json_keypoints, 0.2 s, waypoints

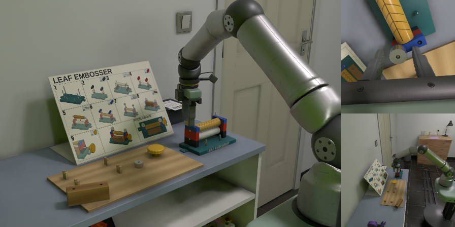R 654 -154 102, 0 0 -100, -93 36 0, 45. Base. Camera -312 778 576, 71 -63 -32, -66 -75 0
{"arm": {"points": [653.7, -154.1, 221.9, 684.2, -165.6, 101.9, 623.5, -142.5, 101.9]}, "base": [0.0, 0.0, 0.000]}

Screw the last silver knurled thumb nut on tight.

{"arm": {"points": [652.7, -149.0, 233.5, 683.2, -160.7, 113.6, 622.5, -137.5, 113.5]}, "base": [0.0, -0.3, 0.000]}
